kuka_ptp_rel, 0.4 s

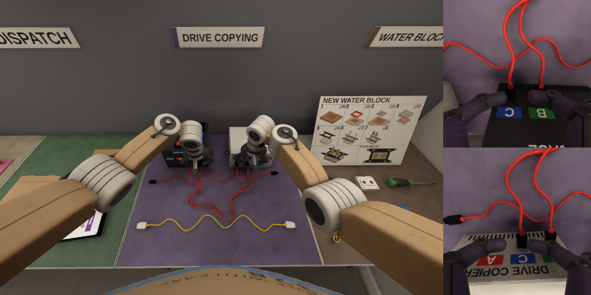R joints 41 -8 -16 53 -31 -85 -37, 502 -114 58, 14 1 -99, 7 100 3, 25, tips 0 -21 130, 0 20 131. L joints 51 -5 -37 43 -58 -68 4, 500 94 56, 21 1 -98, -9 100 -1, 26, tips 0 22 130, 0 -21 131. Torso joints 643. Base. Head 0 50. Camera 94 0 658, 64 0 -77, 0 -100 0

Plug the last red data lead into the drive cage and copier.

R: PTP_REL {A1 -6.85, A2 -0.63, A3 11.70, A4 15.52, A5 1.15, A6 -13.15, A7 7.49}
R: GRIP(25.8)
L: PTP_REL {A1 -6.94, A2 0.99, A3 15.43, A4 11.38, A5 -12.34, A6 -16.89, A7 21.46}
L: GRIP(26.2)
